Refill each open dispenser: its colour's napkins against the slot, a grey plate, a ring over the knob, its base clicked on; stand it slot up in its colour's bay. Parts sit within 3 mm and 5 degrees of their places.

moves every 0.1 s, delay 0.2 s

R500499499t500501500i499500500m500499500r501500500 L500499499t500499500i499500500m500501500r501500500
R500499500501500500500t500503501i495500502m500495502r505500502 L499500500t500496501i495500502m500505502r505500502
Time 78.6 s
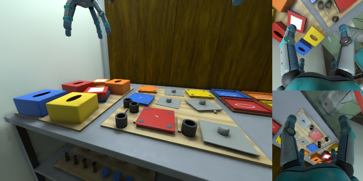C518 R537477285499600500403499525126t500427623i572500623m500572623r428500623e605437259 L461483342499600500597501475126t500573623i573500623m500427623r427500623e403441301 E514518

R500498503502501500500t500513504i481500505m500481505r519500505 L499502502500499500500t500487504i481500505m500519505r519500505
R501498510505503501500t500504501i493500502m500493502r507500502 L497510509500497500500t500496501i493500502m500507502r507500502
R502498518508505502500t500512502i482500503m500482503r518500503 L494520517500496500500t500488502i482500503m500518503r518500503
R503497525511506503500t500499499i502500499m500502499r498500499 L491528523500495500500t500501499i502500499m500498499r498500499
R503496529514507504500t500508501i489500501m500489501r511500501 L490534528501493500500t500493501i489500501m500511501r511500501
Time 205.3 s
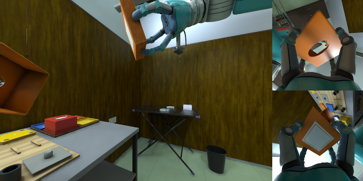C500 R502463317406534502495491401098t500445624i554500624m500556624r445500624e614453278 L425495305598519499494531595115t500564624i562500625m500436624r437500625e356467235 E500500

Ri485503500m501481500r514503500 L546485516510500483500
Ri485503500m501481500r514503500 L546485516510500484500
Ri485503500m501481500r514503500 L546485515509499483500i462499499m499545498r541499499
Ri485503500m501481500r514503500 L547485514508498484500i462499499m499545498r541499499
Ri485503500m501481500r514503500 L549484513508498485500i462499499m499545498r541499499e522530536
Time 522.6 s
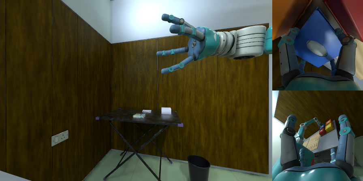C500 R520470320400499501499600500126t500428623i573500623m500572624r428500623e628475272 L309543287501600500597499474110t500562625i563500624m500438624r436500624e355468236 E500500

L500499499t500501500i501500500m500499500r499500500
L500499499t500502500i502500500m500498500r498500500
L500499499500500500500t500503500i503500500m500497500r497500500
Lt500503501i503500501m500497501r497500501
R500499499 L500498500t500508499i506500500m500493500r495500500
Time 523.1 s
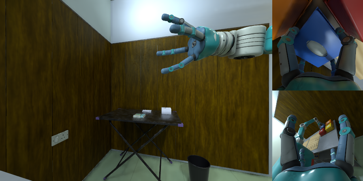C500 R520470320400499500499600500126t500428623i573500623m500572624r428500623e628475272 L309543286501600500597499474116t500564624i566500623m500435623r433500623e356467235 E500500

L500493500
L500486499
L500473499r499500500
L500462499
L500458499
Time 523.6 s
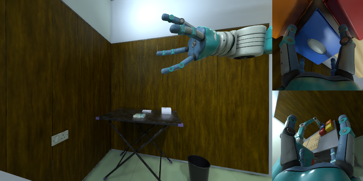C500 R520470320400499501499600500126t500428623i573500623m500572624r428500623e628475272 L309539286501600500597499474126t500572623i573500623m500428623r428500623e356467235 E500500

L499459498
L499470499
L500482499
L500491500
hold
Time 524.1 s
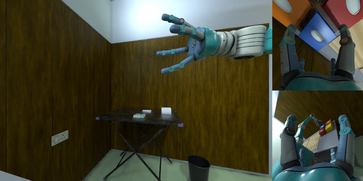C500 R520470320400499501499600500126t500428623i573500623m500572624r428500623e628475272 L309521286501600500597499474126t500573623i573500623m500428623r427500623e356463232 E500500

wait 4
L500499499
hold
hold
L500499499
hold
hold
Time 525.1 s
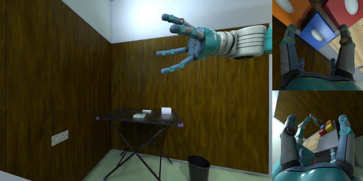C500 R520470320400499501499600500126t500428623i573500623m500572624r428500623e628475272 L309519286501600500597499474126t500573623i573500623m500428623r427500623e356463232 E500500

hold
hold
hold
hold
hold
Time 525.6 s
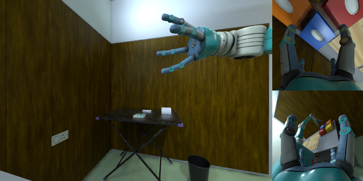C500 R520470320400499501499600500126t500428623i573500623m500572624r428500623e628475272 L309519286501600500597499474126t500573623i573500623m500428623r427500623e356463232 E500500

hold
hold
hold
hold
hold
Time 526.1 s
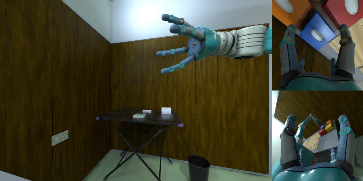C500 R520470320400499501499600500126t500428623i573500623m500572624r428500623e628475272 L309519286501600500597499474126t500573623i573500623m500428623r427500623e356463232 E500500

done
